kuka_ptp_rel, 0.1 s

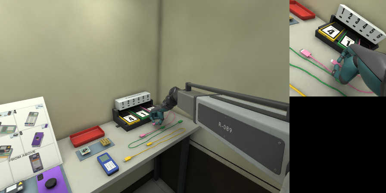R joints 14 80 151 31 -59 -41, 728 -68 784, -12 17 -98, 94 34 -5, 0, tips 19 35 105, 19 57 104, 7 32 73, -8 28 66, -17 31 58. Torso joints 594. Base. Camera 54 288 1253, 86 -37 -36, -40 -92 -1

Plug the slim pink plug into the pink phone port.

PTP_REL {A1 -0.17, A2 0.18, A3 -4.9, A4 -1.70, A5 1.71, A6 4.28}
GRIP(0.4)
SET_ring({ring_x -0.4, ring_y 0.9, ring_z -1.1})
